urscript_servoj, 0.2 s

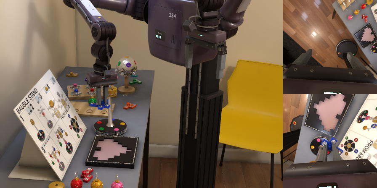R joints 105 24 -112 111 -71 7 -78, 412 -66 172, 0 -1 -100, 95 -30 0, 14. L joints -11 143 7 86 -84 52 97, 433 465 455, 0 0 -100, 0 -100 0, 110. Torso joints 780. Base. Camera 1446 1328 899, -62 -69 -37, -75 66 2
servoj([1.8309, 0.4201, -1.9474, 1.9286, -1.2434, 0.1286, -1.3532]) # right
rq_move(222) # right
servoj([-0.1907, 2.4922, 0.1155, 1.4931, -1.4725, 0.9086, 1.6930]) # left
rq_move(0) # left
set_torso([0.780])
set_base([0.000, 0.000, 0.0000])

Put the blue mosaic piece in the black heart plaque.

servoj([1.8410, 0.2143, -1.9671, 1.8077, -1.1780, 0.1750, -1.3136]) # right
rq_move(255) # right
servoj([-0.1906, 2.4945, 0.1156, 1.4914, -1.4742, 0.9117, 1.6910]) # left
set_base([0.000, 0.000, 0.0002])
